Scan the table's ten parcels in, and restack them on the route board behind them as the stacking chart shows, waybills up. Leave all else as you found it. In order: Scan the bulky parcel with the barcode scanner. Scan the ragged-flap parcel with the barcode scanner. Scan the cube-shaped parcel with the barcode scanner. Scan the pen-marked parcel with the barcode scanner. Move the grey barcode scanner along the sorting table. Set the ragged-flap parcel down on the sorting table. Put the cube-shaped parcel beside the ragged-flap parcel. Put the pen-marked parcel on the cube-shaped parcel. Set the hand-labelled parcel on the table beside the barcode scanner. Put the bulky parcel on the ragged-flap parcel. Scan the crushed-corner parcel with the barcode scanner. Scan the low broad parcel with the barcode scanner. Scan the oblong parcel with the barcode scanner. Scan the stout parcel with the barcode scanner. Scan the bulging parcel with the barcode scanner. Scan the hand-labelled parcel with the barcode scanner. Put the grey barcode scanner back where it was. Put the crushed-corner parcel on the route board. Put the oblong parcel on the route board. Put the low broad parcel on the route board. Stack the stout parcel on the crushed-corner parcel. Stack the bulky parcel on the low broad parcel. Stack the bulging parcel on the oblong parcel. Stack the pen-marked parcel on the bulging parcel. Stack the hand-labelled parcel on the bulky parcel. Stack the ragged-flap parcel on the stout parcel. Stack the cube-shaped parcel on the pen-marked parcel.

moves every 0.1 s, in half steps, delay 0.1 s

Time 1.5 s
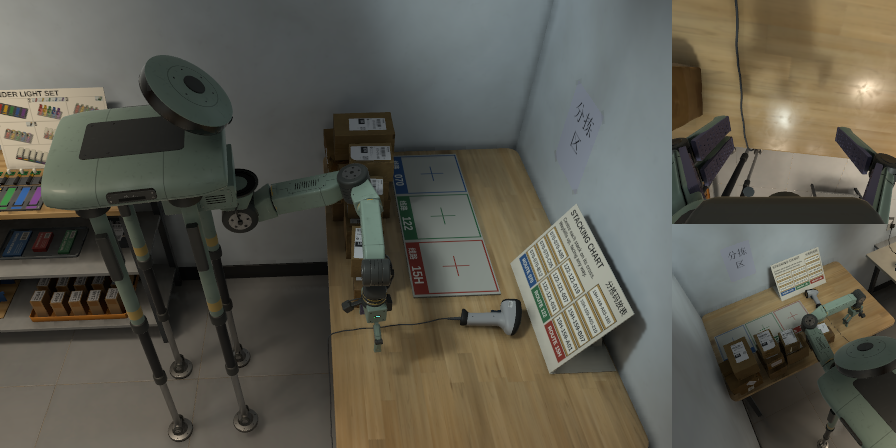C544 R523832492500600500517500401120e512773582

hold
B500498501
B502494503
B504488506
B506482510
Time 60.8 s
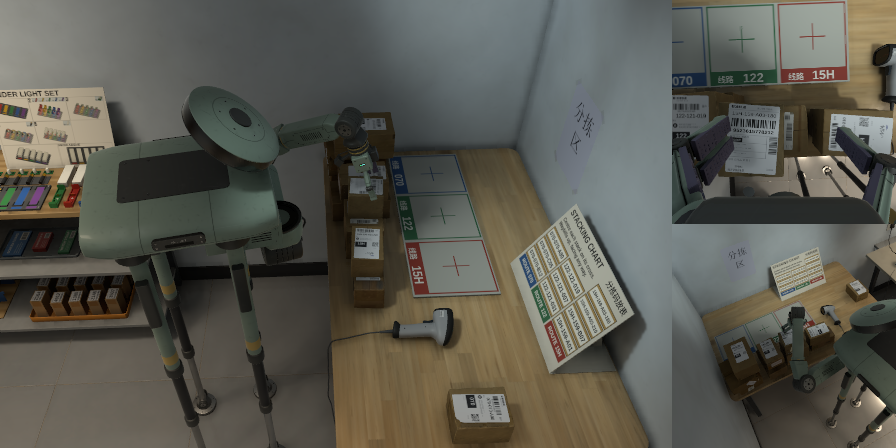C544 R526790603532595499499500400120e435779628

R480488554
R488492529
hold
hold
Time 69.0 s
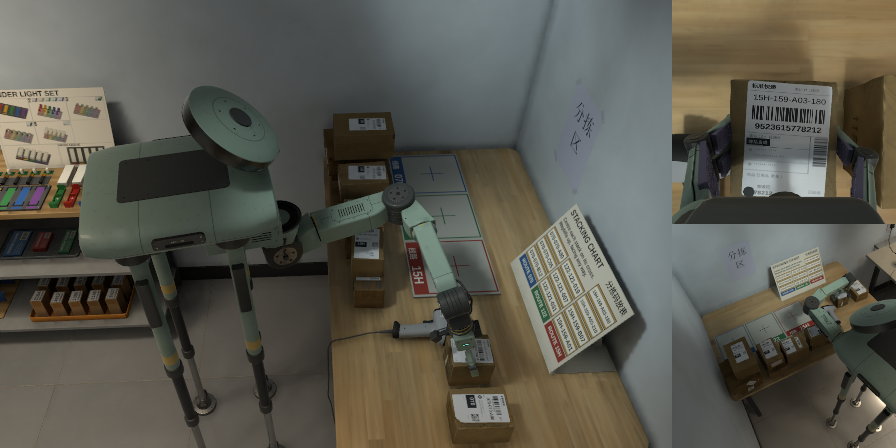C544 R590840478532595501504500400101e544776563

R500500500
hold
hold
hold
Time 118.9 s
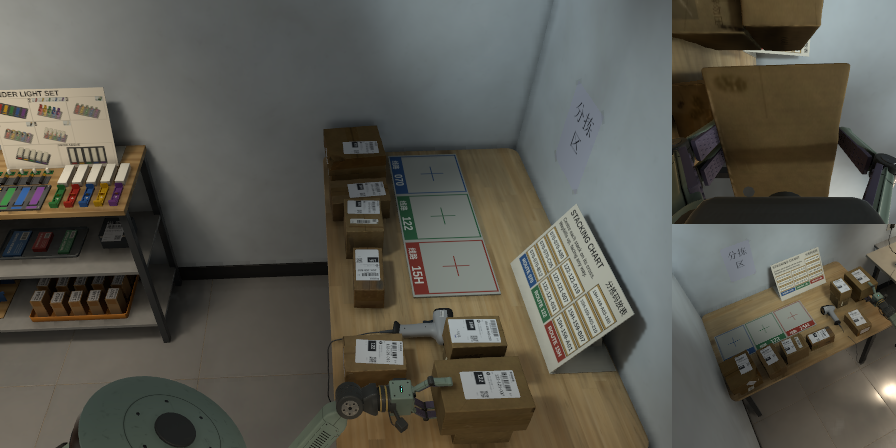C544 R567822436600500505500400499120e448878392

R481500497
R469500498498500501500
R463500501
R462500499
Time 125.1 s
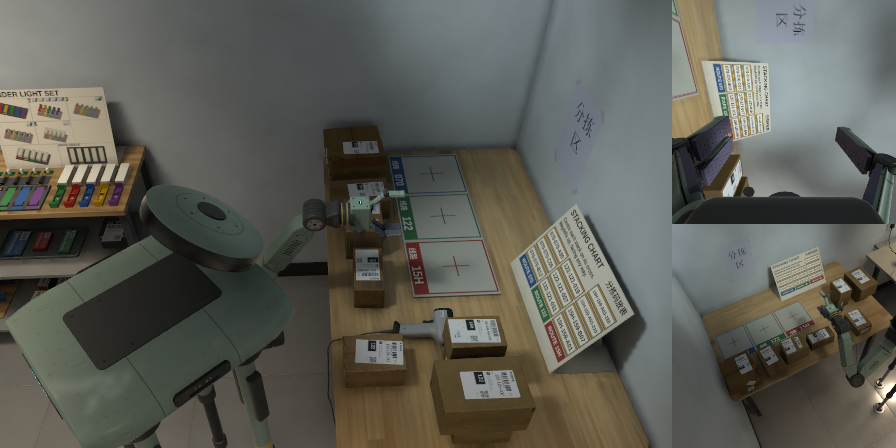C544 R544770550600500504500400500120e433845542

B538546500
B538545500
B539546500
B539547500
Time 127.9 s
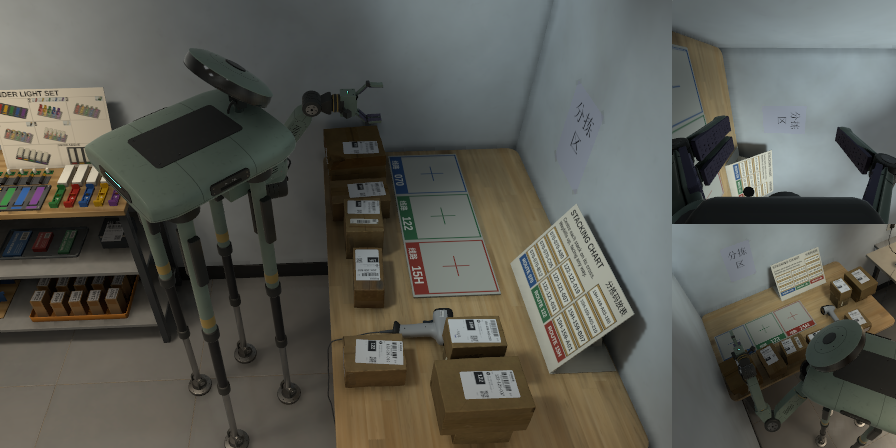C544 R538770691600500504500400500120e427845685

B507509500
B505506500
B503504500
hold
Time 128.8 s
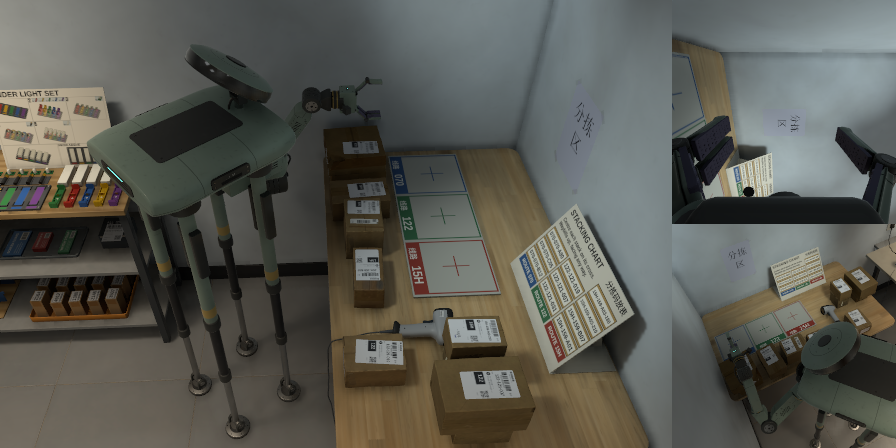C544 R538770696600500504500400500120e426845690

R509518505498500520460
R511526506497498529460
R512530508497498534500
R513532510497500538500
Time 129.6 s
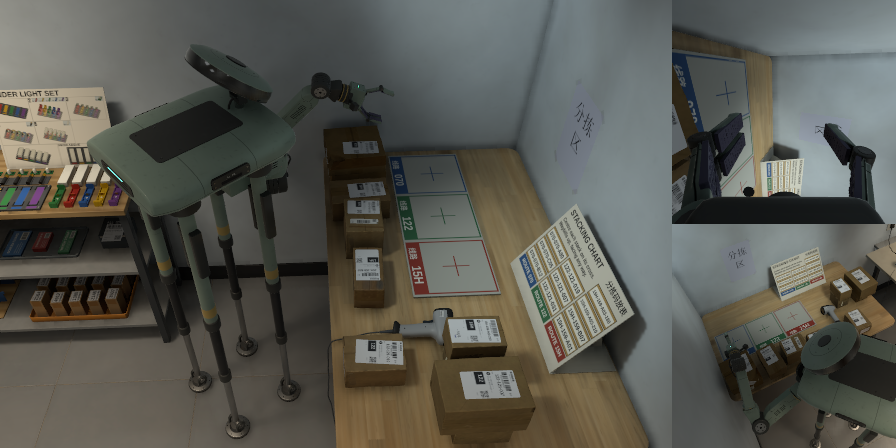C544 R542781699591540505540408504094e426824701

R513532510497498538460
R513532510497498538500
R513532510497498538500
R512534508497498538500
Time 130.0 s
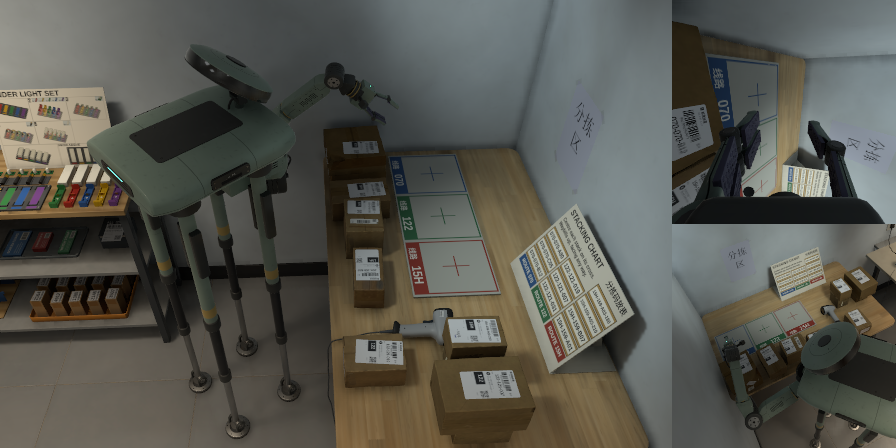C544 R545788701576565504565424506057e432809706

R512532508497500538500
R513532510498500540500
R512532508497498538500
R512532508497498538500
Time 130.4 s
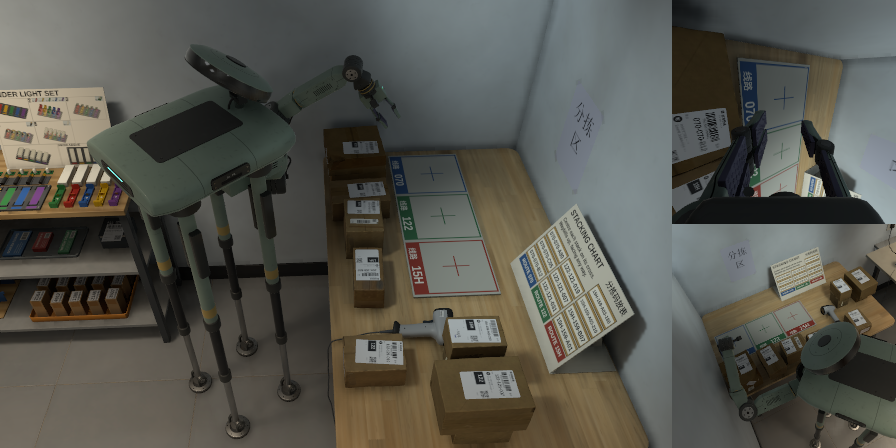C544 R548796703550586503586450508045e444793707

R510530509499498538500e545438494
R512530508499498538500e545428489
R510530509497498538500e548428484
R512532508497500538500e556428478
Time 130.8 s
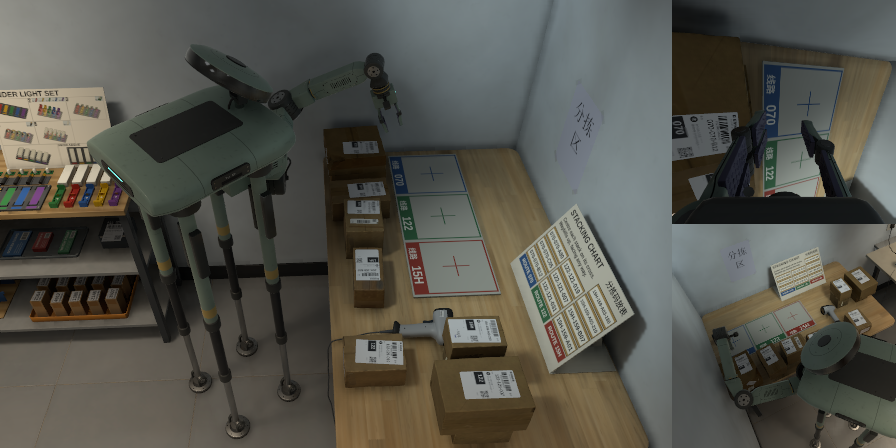C544 R550802704527596502596473510045e452783706

R511530511499500538500e565442474
R512528508499498538500e574452470
R512528508498498536500e576470470
R509522507497498529500e565488474
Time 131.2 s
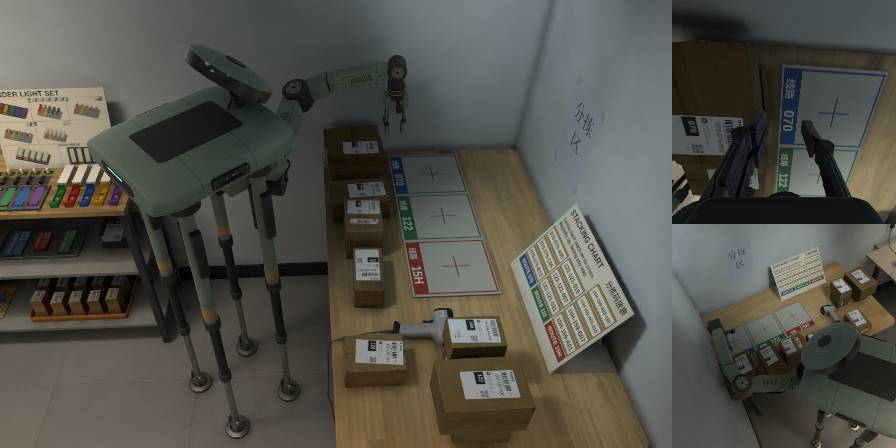C544 R553809706499600499599501511045e466770701

R507518506498500520500
R503508503500500511500
hold
hold
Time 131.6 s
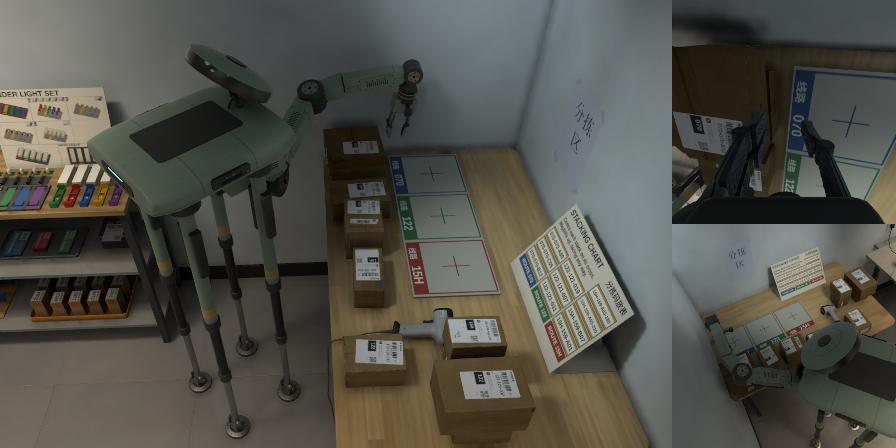C544 R554812707482598498598518512045e477769696

hold
R498524501e493500503
R497550499e487500506
R496566500e487514510
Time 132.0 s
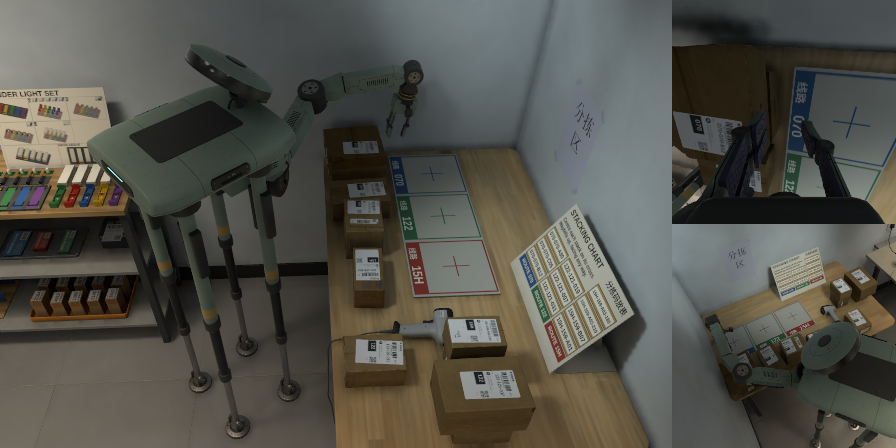C544 R554814707482598498598518512045e477769696

R496566500e488524512
R491566499
R485556500
R473534498
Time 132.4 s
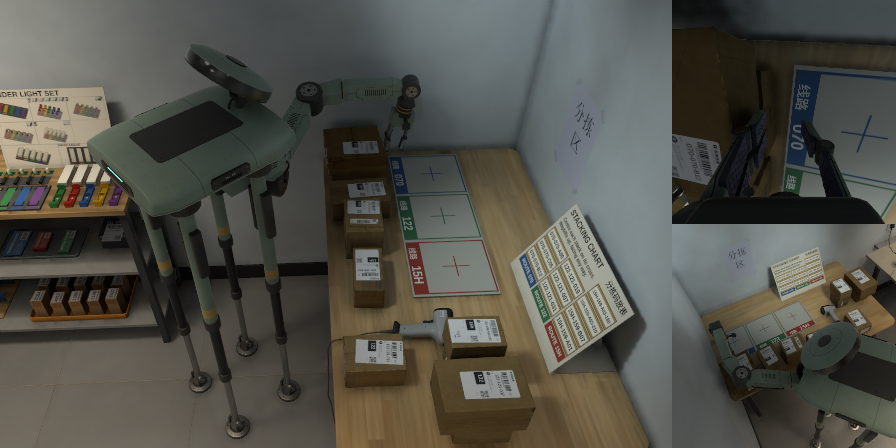C544 R552830707482598498598518512045e473774700

R468510496
R463500496
R461500495
R461500495
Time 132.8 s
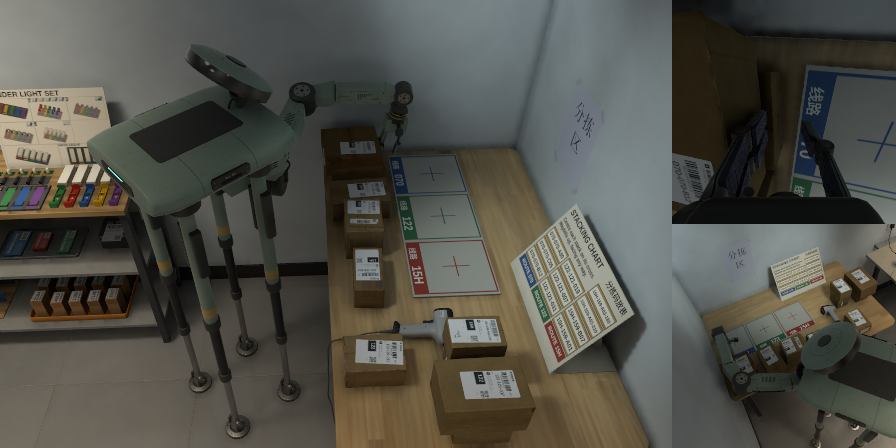C544 R546833707482598498598518512044e467774701

R463502494
R461502495
R461502495
R461502495
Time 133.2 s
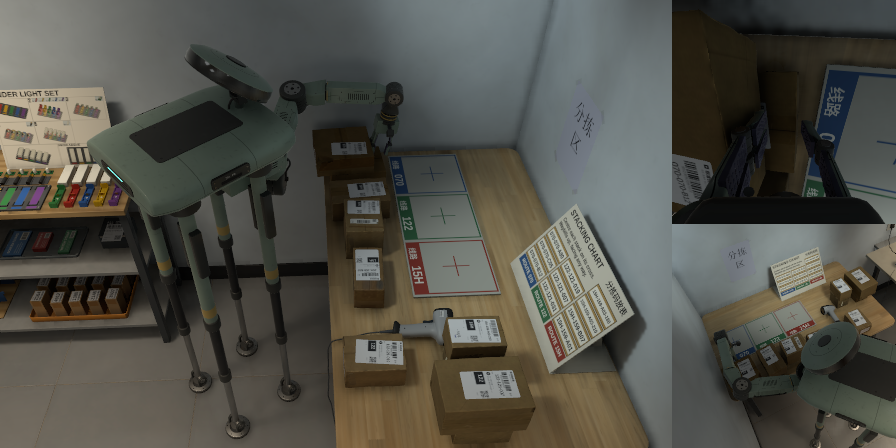C544 R537833706483598498598518512044e456773703

R465502495
R480502498
hold
hold
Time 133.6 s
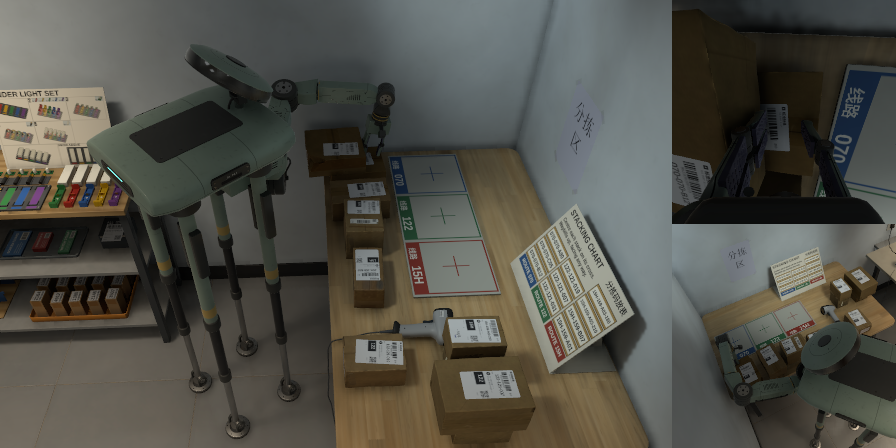C544 R531833705483598498598518512044e452773704

R513484501
R525460502
R520428502
R509410496500500500527
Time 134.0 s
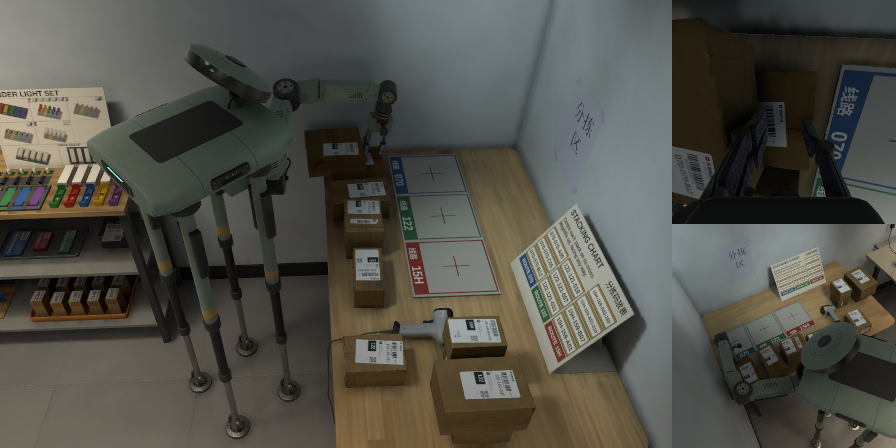C544 R534827705482598498598518512045e456769703

R506422467499506498500
R509446435499516498500
R513474409499522498500
R517492397497524499500
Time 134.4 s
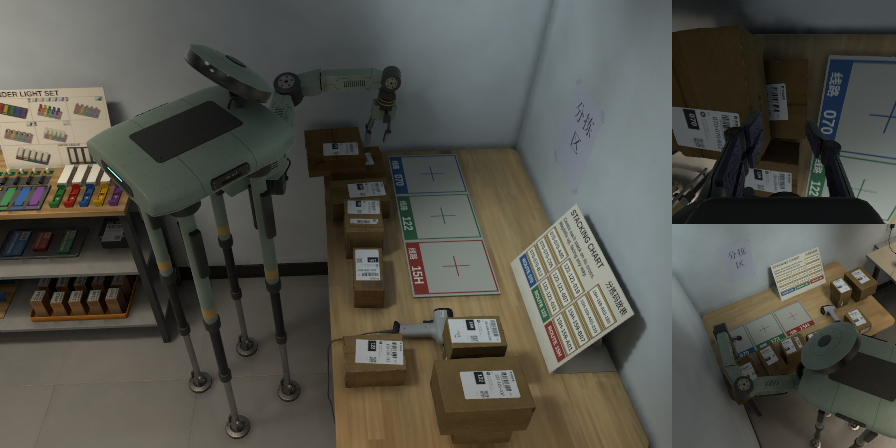C544 R536813698483599499598517506059e457764700

R517500393497526499500
R516500395497526497500
R517500393497526497500
R517500393497524497500
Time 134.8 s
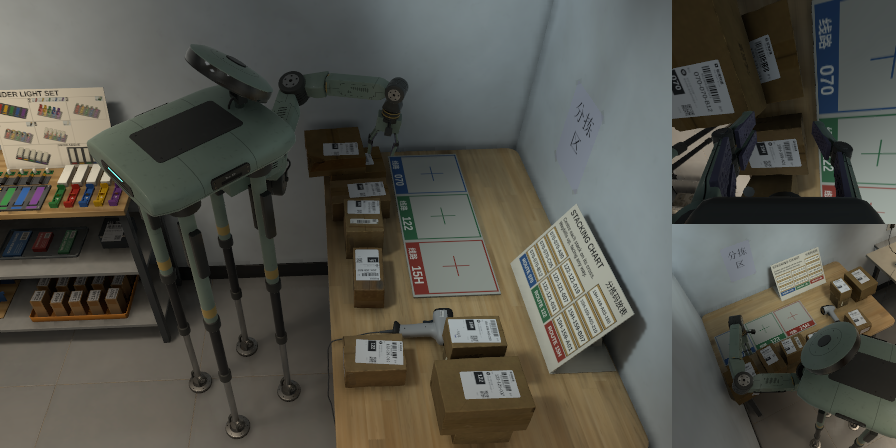C544 R540812673485599501598515485072e464762698

R516500395497524497500
R516500395497526499500e551490478
R518500394497526499500
R518500394497524497500
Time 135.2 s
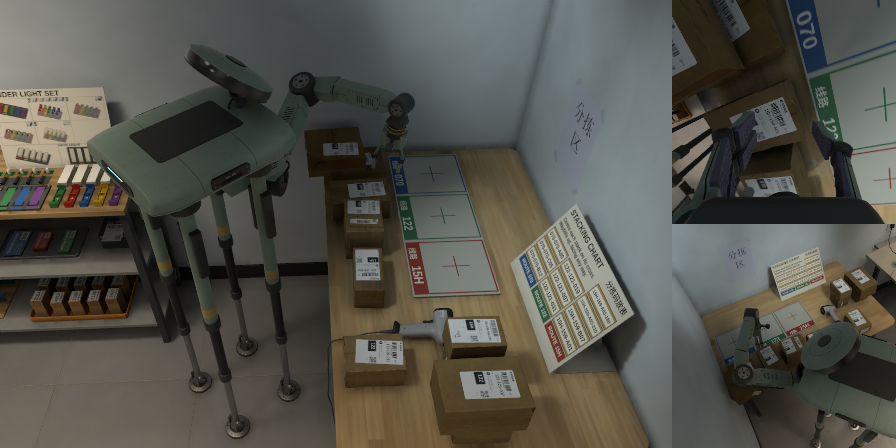C544 R543812652486599502594514469072e473760695

R516500395495524498500
R516500395495526498500
R515500393497526497500
R515500393497524497500
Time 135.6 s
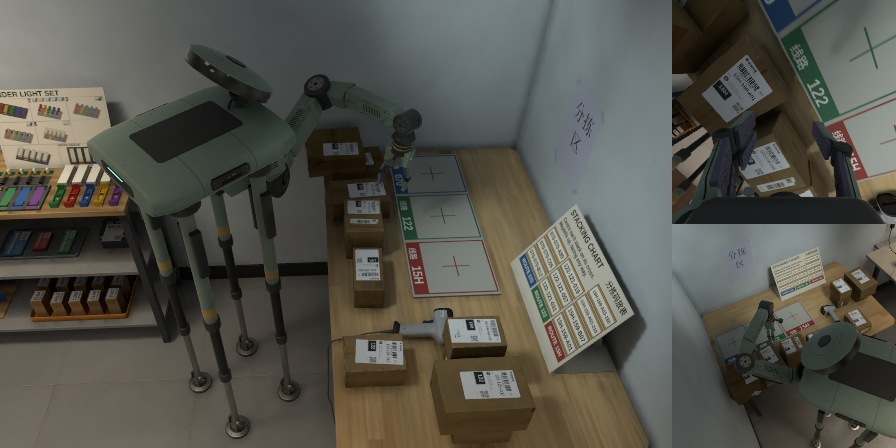C544 R546812629488599502586512451072e486760688

R517500393497524497500
R518500394497526497500
R518500394497526497500
R517500393497526497500
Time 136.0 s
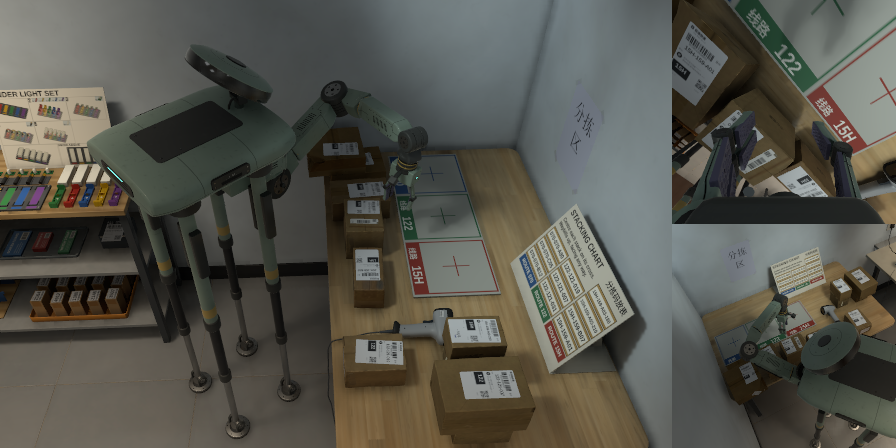C544 R550812606490599503576509435072e501759676

R516500395498524496500
R515502393497526497500e551494422
R516504395497526497500e547500421
R516508395497524497500
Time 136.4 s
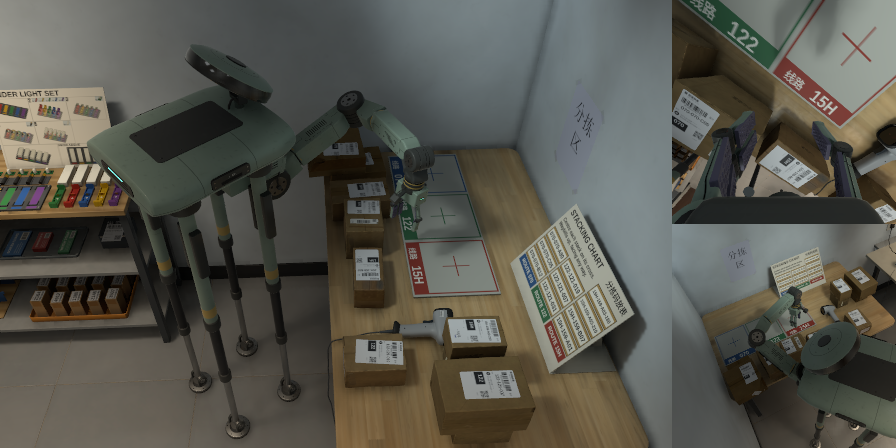C544 R553812583492600503562507422072e514759659

R517516397497524497500
R517522397497526497500
R516526400496526495500
R515532398496526495500
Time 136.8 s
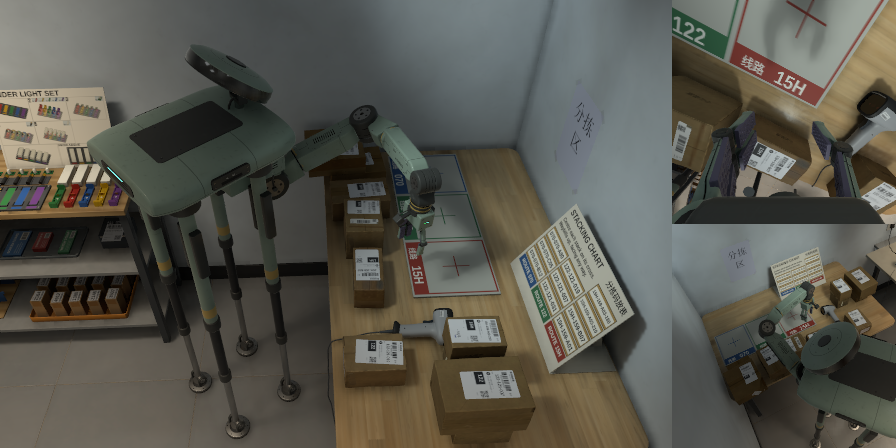C544 R557815560494600503546505411072e524762641

R518534399498526494500
R518536399498526496500
R516536400497524497500
R516536400497524497500
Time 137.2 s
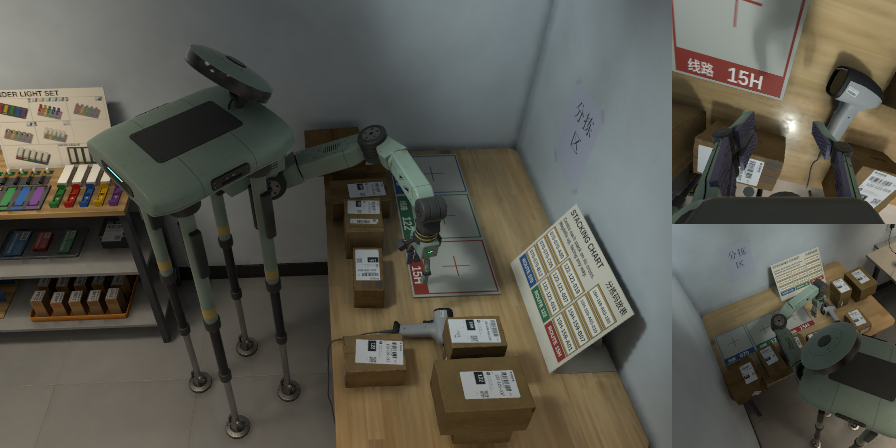C544 R560823535497600502525503403072e530770615

R517534402496524495500
R516534404496524495500
R515528424498520496500
R510520448498514496500
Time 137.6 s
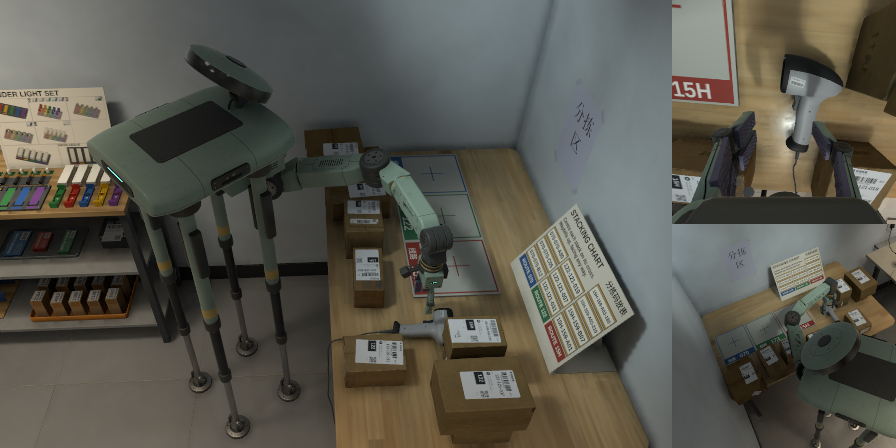C544 R563830516498600501510501400072e529774599

R506510473
R503504492497502499500
hold
hold
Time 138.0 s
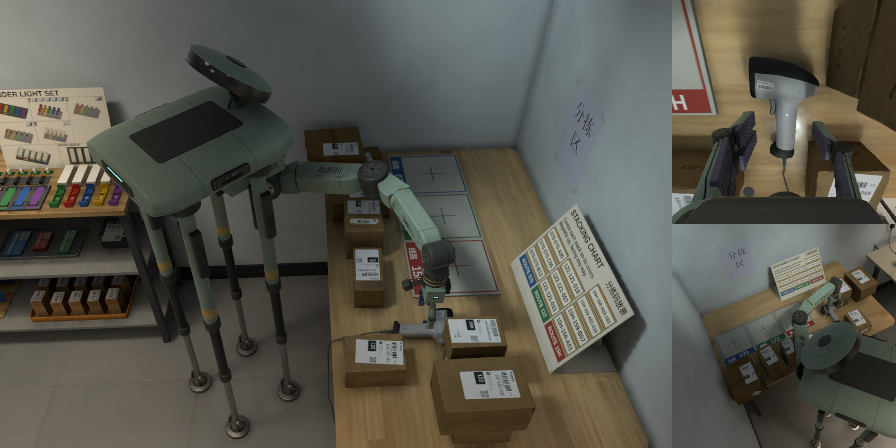C544 R564832509499600500503500400072e527777591

R503526501
R504552500
R503562501
R500554500
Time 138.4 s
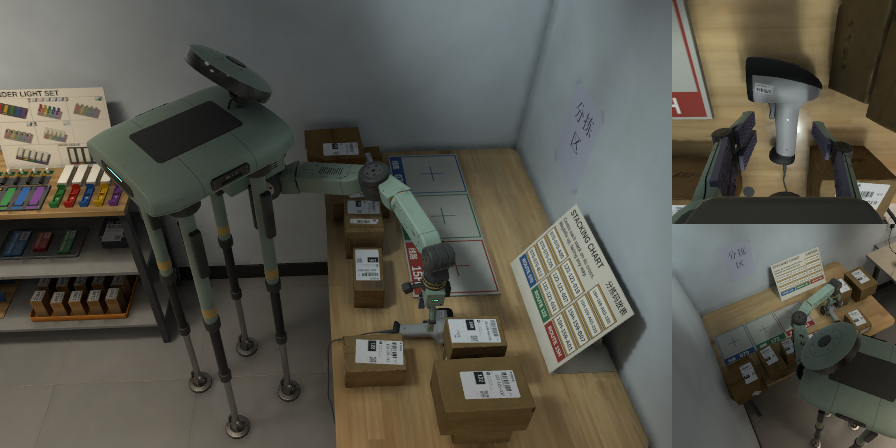C544 R564838509499600500503500400072e528780592

R500546500
R502542499
R500540500
R500534500
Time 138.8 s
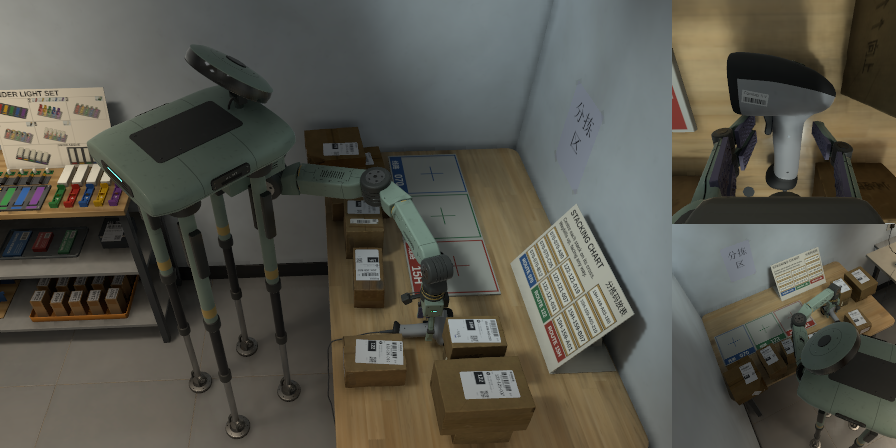C544 R565849509499600500503500400072e529785592

R500522500
hold
hold
R501498502500500500475
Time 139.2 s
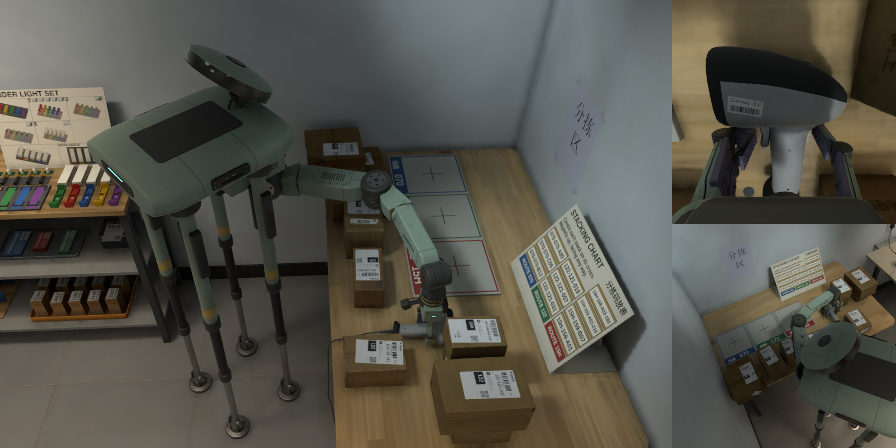C544 R564854509499600500503500400072e529787592

hold
R500500500
hold
hold
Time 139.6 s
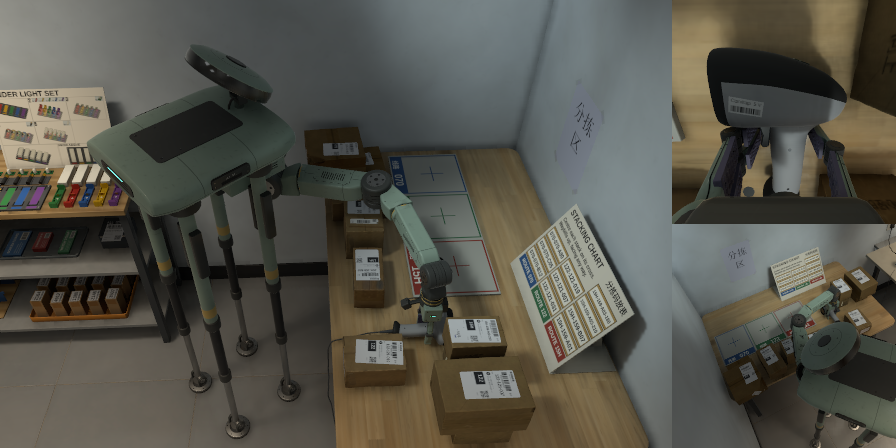C544 R565853509499600500503500400056e529787592

hold
R500502500500500500493
hold
hold
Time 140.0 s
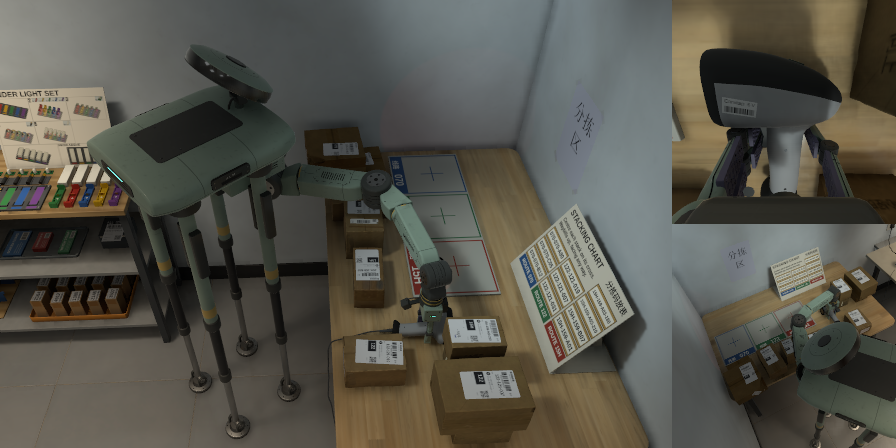C544 R565853509500600500503500400051e529787592

hold
R500500500500500500504
hold
hold
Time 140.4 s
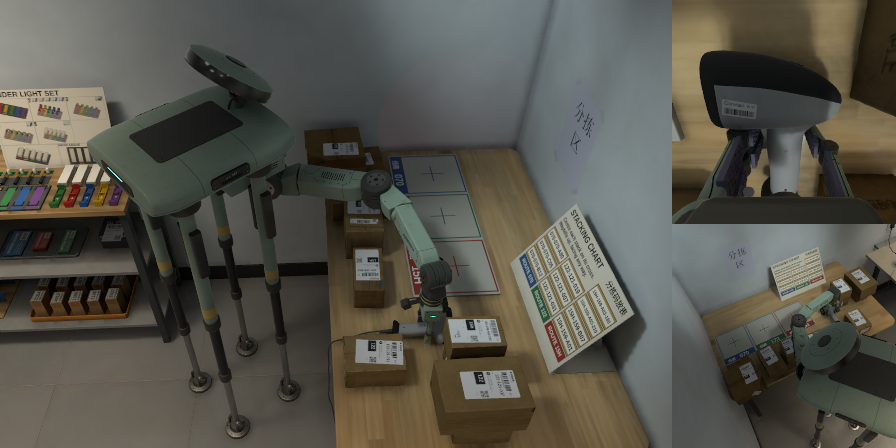C544 R564853509500600500503500400051e529787592

R500484500
R500464500
R500442500
R498428501
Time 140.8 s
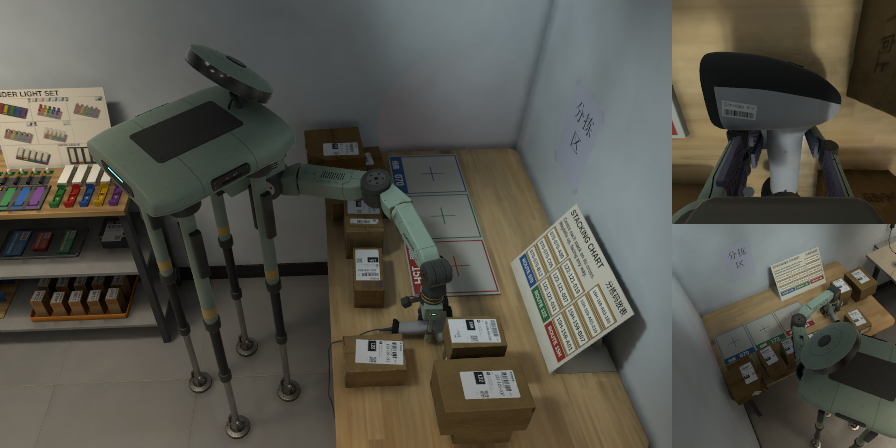C544 R565850509500600500503500400051e529786592

R487416501500496500500
R470414500500492500500
R444420500502488499500
R425436502503486501500
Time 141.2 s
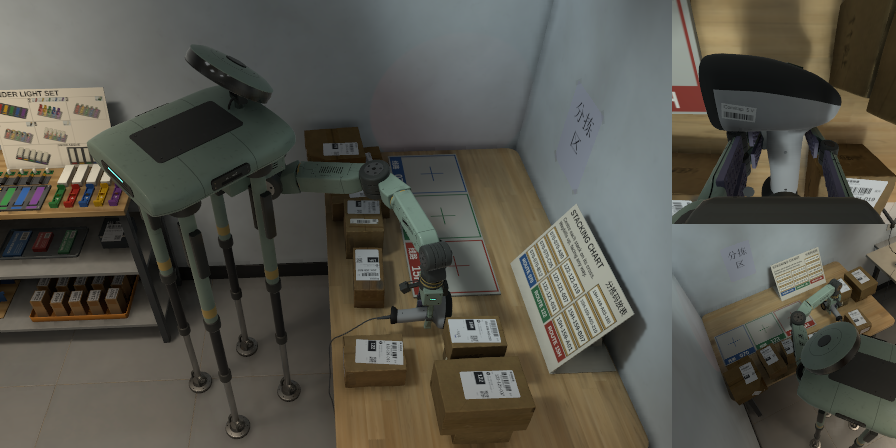C544 R561833509500600499506499400051e528777593

R415446499501484502500
R413450500501482502500
R411452501501482502500e488458514
R410452499501482502500e486456508
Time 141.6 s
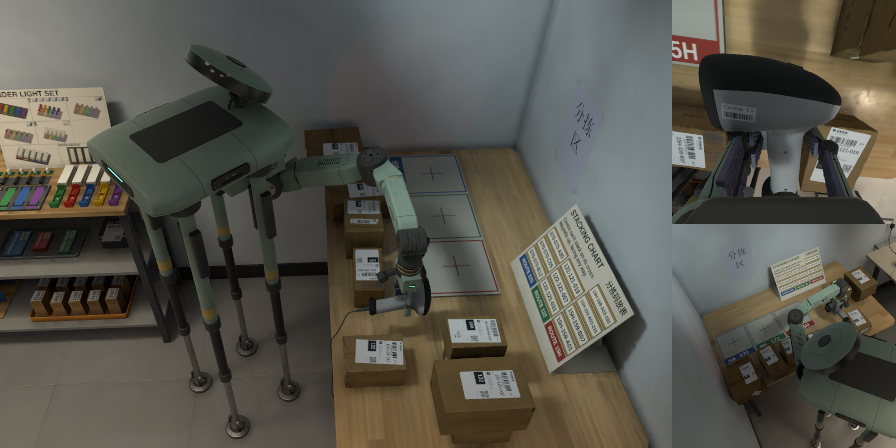C544 R544820509501600500518500402051e527768598

R412450498501482502500
R419454500501484502500e492478501
R435464500499486503500e499500498
R452474501499490503500e500502496
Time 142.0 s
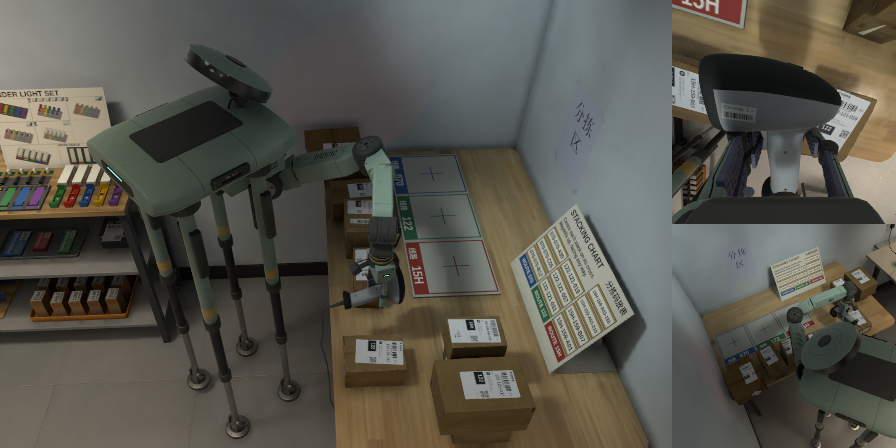C544 R524809509501600500532500405051e524760599

R474486500501494502500
hold
hold
hold
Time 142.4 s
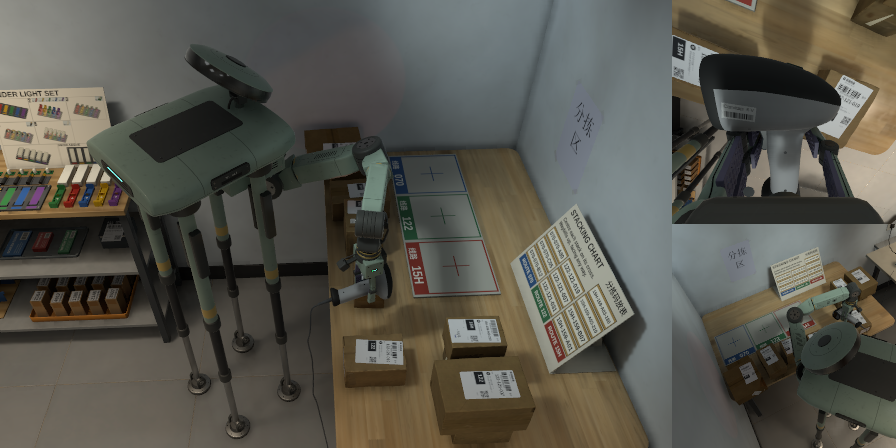C544 R519807509500600500535500406051e524760598

hold
B498500506
R500498500 B494499518
B489499533
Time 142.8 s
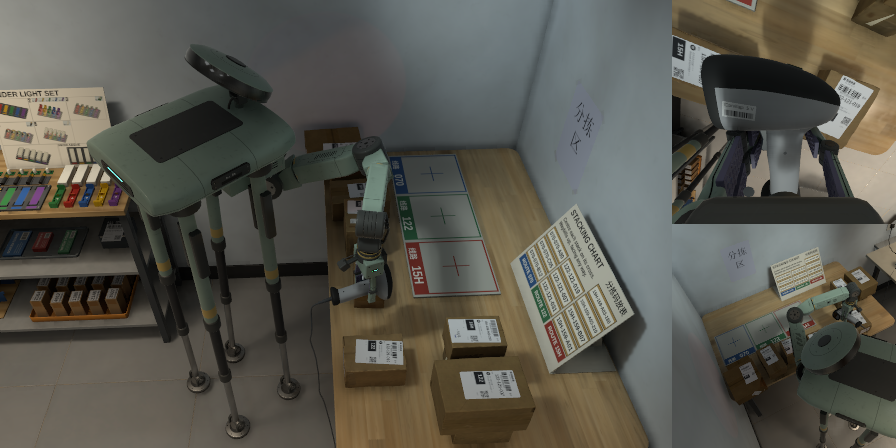C544 R519807510500600500536500407051e524760599

B484499546
B481498555
B479498563
B477497571
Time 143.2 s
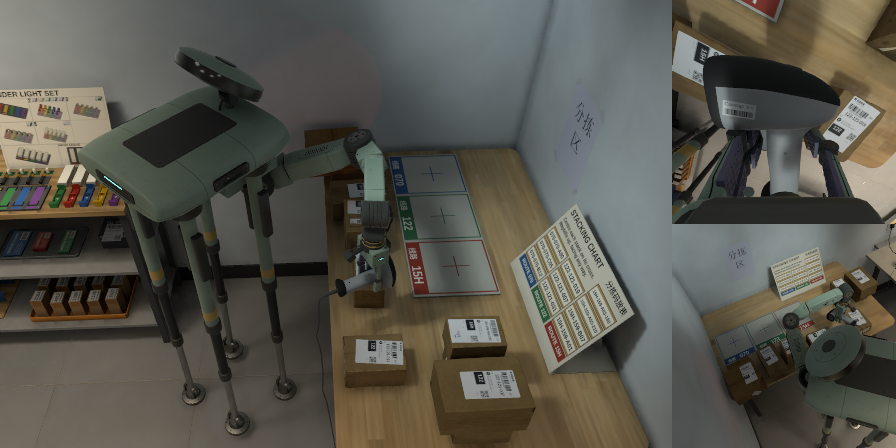C544 R523807521500600500547500412051e516760610

B477497572
B477497570
B478498566
B480498560
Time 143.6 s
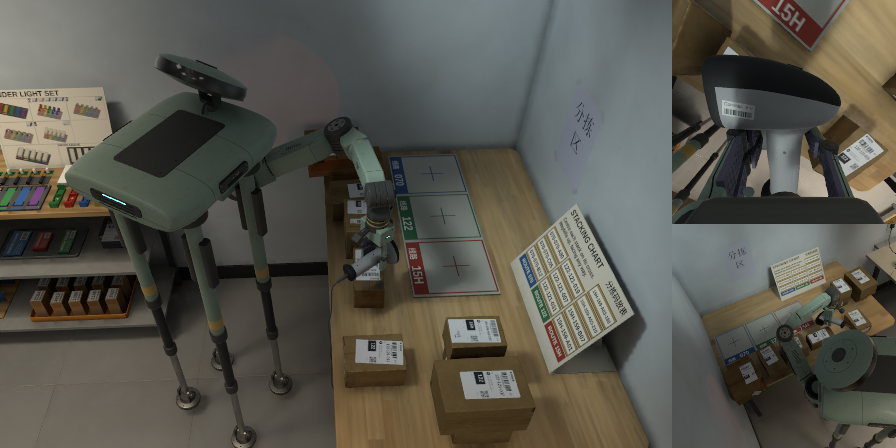C544 R526807540500600500565500424051e501760626

B483498552
B488499538
B492499526
B496500513
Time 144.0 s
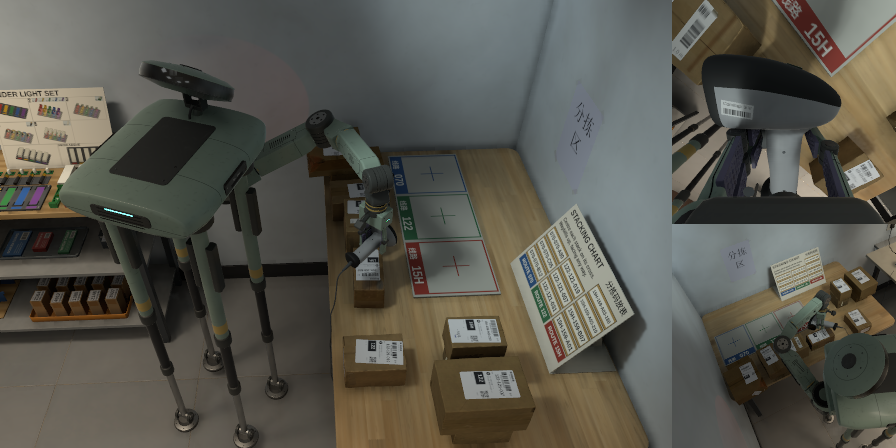C544 R526807554500600500576500435051e487760635

hold
hold
R491492525495506498500 B500500500
R483486551488510497500
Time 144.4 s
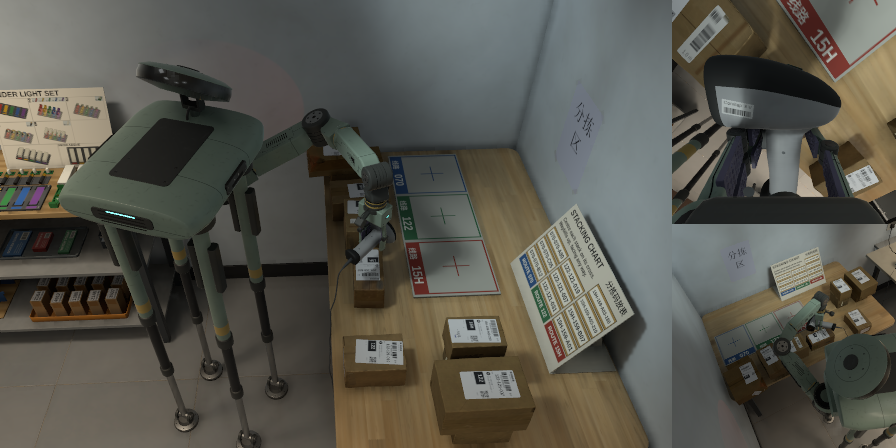C544 R526807557500600500578500437051e485760636

R476480576481514495500
R471476589478518494500
R467474597475520493500
R466474599475520493500
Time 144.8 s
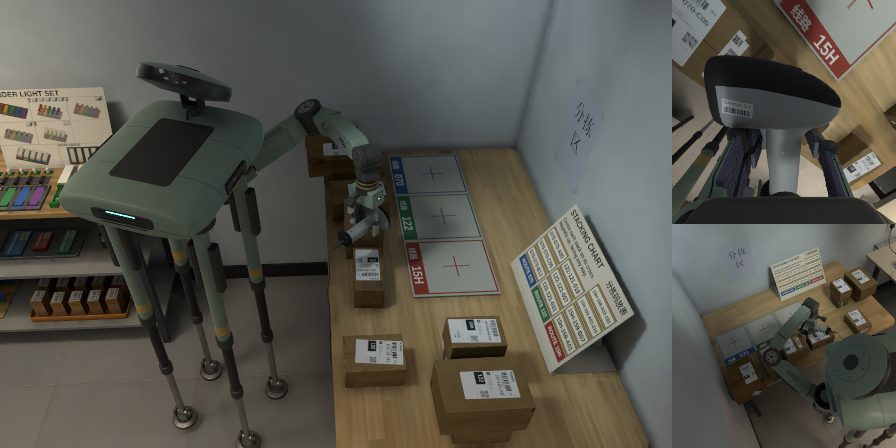C544 R520802574504599485569486429051e473765664

R466474599476520495500
R466472599478520494500
R466472599477520492500
R467474597476520495500
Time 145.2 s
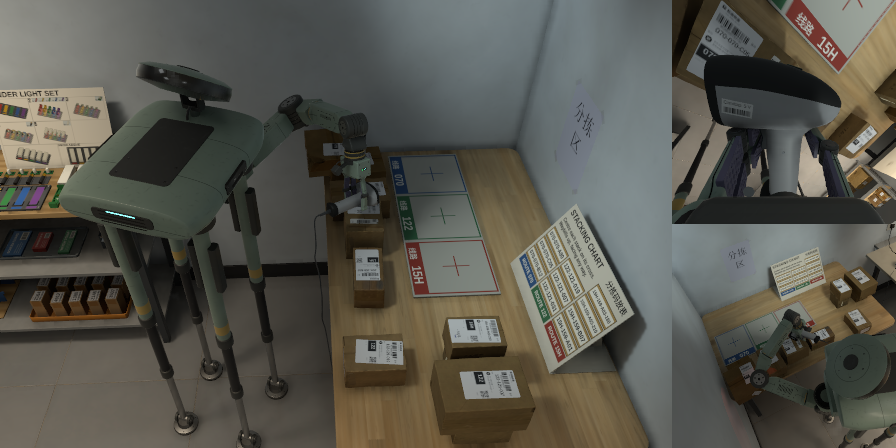C544 R514797593506595469558471424051e461774680

R466474599476520495500
R467474597477520492500
R465474602477522492500
R466474599476522495500e433538531
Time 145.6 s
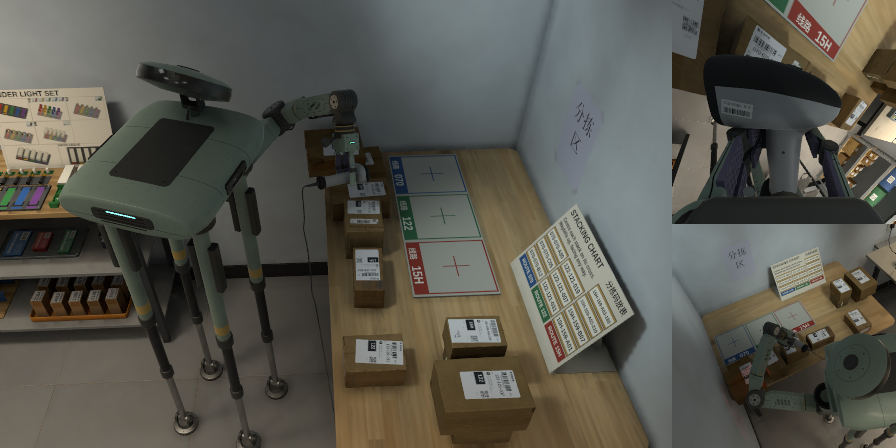C544 R506791614506587451545454423051e445788692

R467474597476520495500
R468476592478518494500e431500523
R474482576482516494500
R481482556487512495500
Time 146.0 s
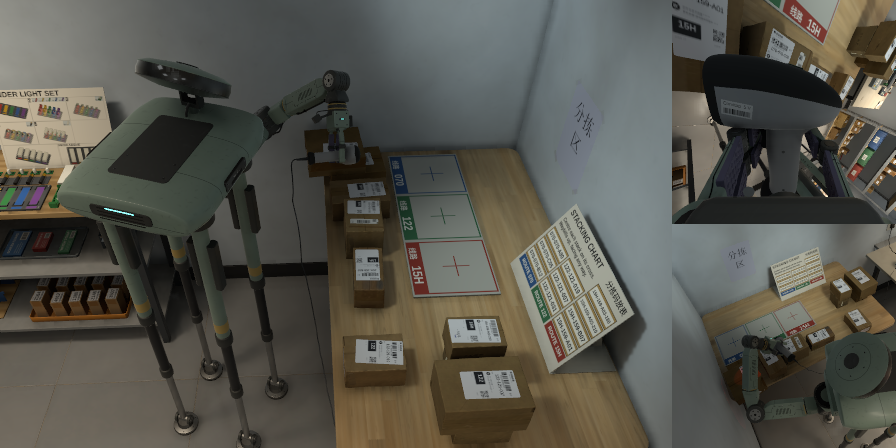C544 R499786635502577436531438427051e431795698

R490490528
R499498509498502501500
R500500500
hold
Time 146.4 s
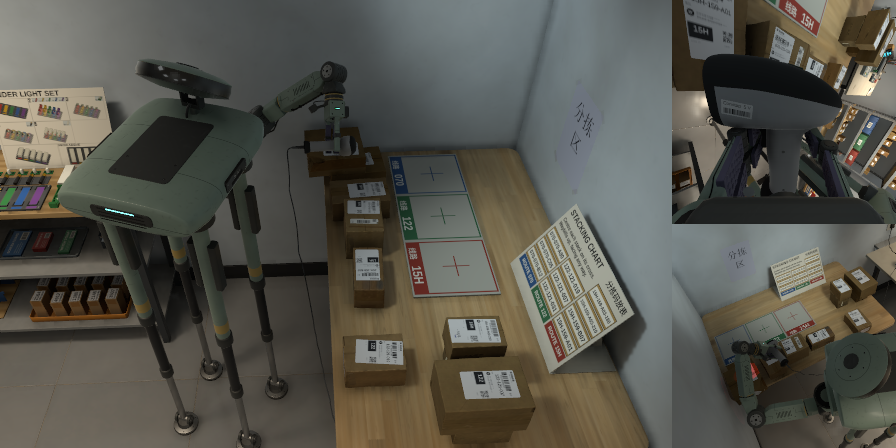C544 R497784643500573431526433430051e427796699

R502498499
R518494506
R535490511
R548486514
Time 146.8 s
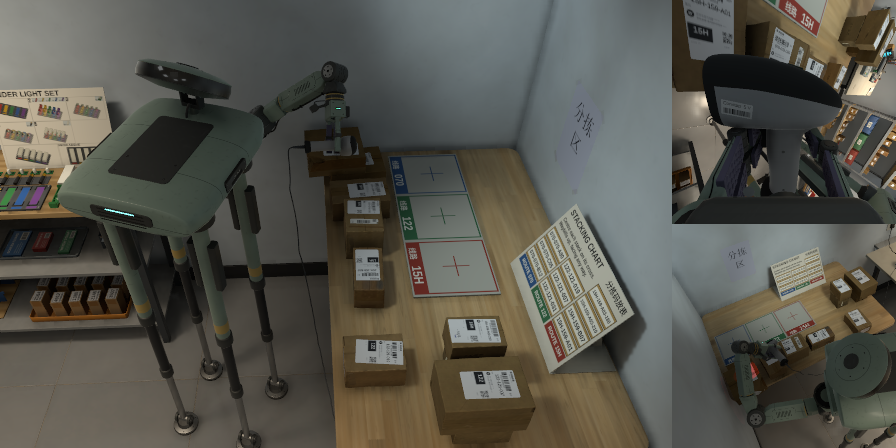C544 R499783643500572431526433430051e430794698

R553484517e512426493
R549486518e508424492
R542486517
R530490509
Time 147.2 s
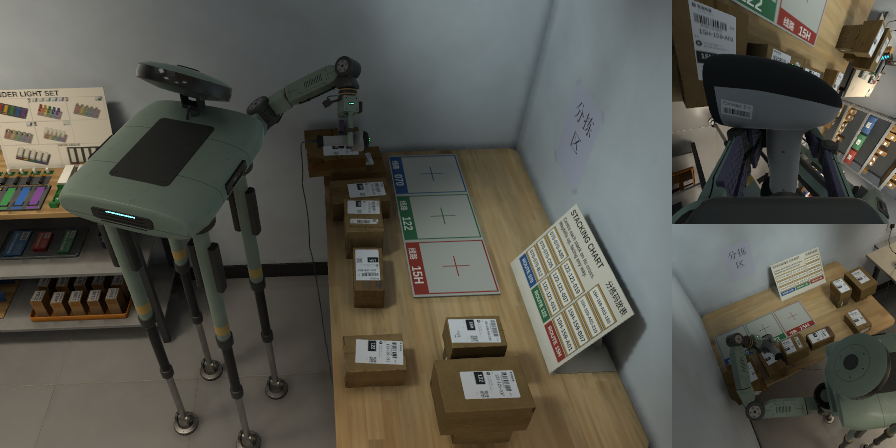C544 R508781647499573431526434430051e433784697

hold
hold
hold
R501502502502502499500
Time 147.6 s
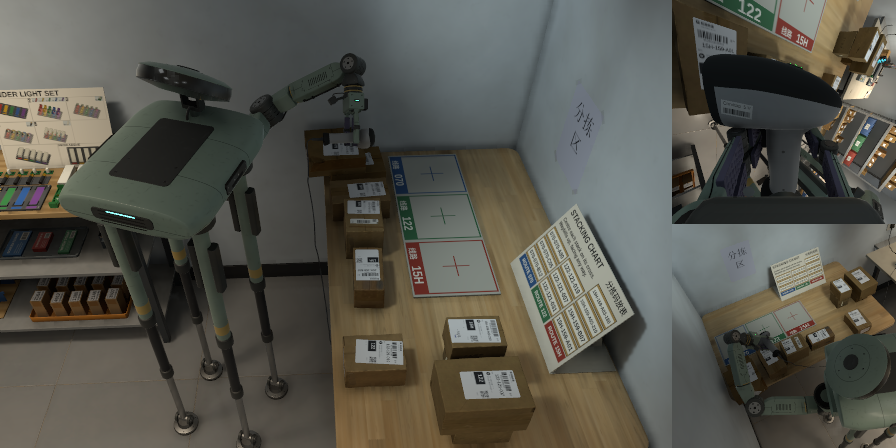C544 R512779648500573431526433430051e436783696

R503518501509504501500
R505536502517506499500
R508552503527508497500e495476498
R509564505535510496500e486462497
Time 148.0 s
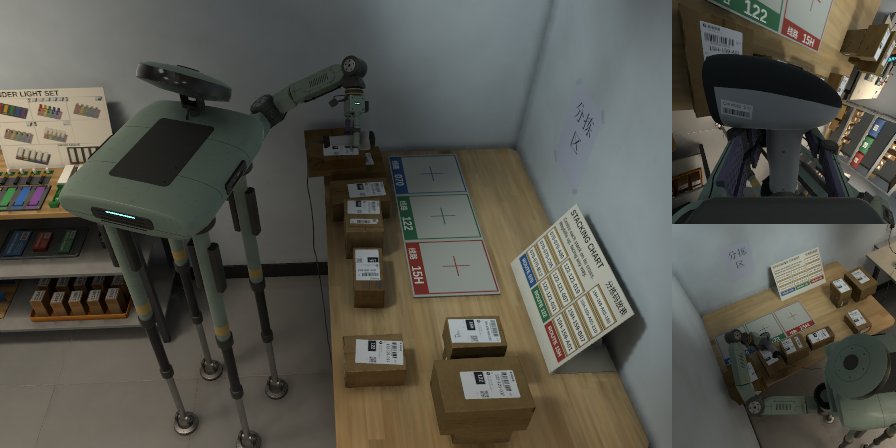C544 R513783648499577436524438425051e436783695

R509570505537512495500e492472497
R511572506537512495500
R511568506535510496500
R509570505537510495500
